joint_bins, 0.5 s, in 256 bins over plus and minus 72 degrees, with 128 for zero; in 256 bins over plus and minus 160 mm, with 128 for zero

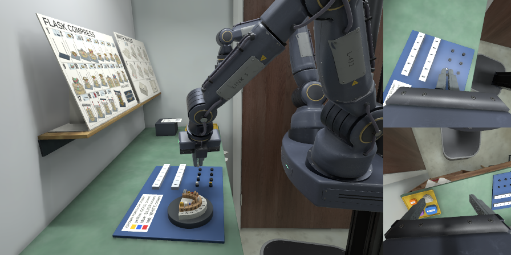R joints -9 10 5 97 -21 79 19, 410 -204 259, 0 0 -100, 0 100 0, 110. L joints 23 27 14 108 6 37 92, 463 200 83, 17 -47 -87, -94 -34 0, 5. Torso joints 475. Camera 325 804 368, 24 -93 -27, -97 -23 -5

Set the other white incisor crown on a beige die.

128 128 128 128 128 128 128 255 151 122 124 118 134 148 102 1 128
